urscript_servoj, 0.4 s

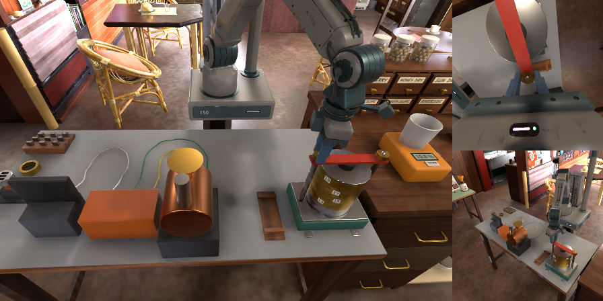R joints -20 33 4 83 -2 65 126, 584 218 245, -1 0 -100, 98 -20 -1, 28. Torso joints 559. Base. Camera 998 -55 659, -72 7 -69, 7 100 3
servoj([-0.3465, 0.5761, 0.0707, 1.4491, -0.0396, 1.1268, 2.1990])
rq_move(189)
set_torso([0.559])
set_base([0.000, 0.000, 0.0000])

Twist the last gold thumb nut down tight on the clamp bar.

servoj([-0.3469, 0.5757, 0.0706, 1.4474, -0.0397, 1.1288, 2.1995])
rq_move(157)
set_base([0.000, 0.000, 0.0001])
